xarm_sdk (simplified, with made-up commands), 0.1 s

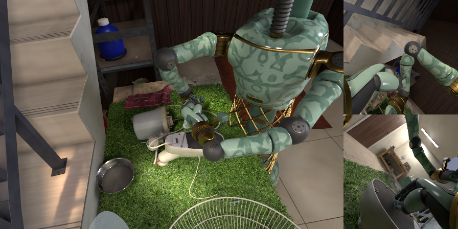R 288 -113 99, 36 36 -86, 37 79 49, 3, tips 13 35 103, 18 50 105, 4 50 105. L 299 -137 288, -95 -29 -9, -28 95 -11, 0, tips 30 -57 87, 17 -32 55, 4 -32 52. Camera 730 144 740, -52 -48 -71, -60 79 -10
right.set_servo_cartesian([287.5, -112.7, 98.7, 150.5, 8.9, 149.9])
right.set_gripper_position(27)
right.move_thumb(13.3, 34.5, 102.8)
right.move_index(17.7, 49.5, 105.1)
right.move_middle(3.6, 49.9, 105.2)
left.set_servo_cartesian([298.9, -137.0, 288.0, -129.6, -81.4, 146.2])
left.set_gripper_position(0)
left.move_thumb(30.0, -56.9, 87.4)
left.move_index(16.6, -32.5, 55.1)
left.move_middle(4.3, -32.1, 52.2)

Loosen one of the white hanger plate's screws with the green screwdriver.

right.set_servo_cartesian([288.3, -113.7, 92.6, 151.0, 8.9, 149.9])
right.set_gripper_position(333)
right.move_thumb(12.2, 5.0, 105.8)
right.move_index(17.7, 48.7, 105.0)
right.move_middle(3.6, 50.1, 105.3)
left.set_servo_cartesian([299.5, -136.2, 287.3, -129.8, -81.5, 146.4])
left.move_thumb(28.1, -61.2, 84.9)
left.move_index(16.5, -33.6, 48.6)
left.move_middle(4.5, -34.9, 48.9)
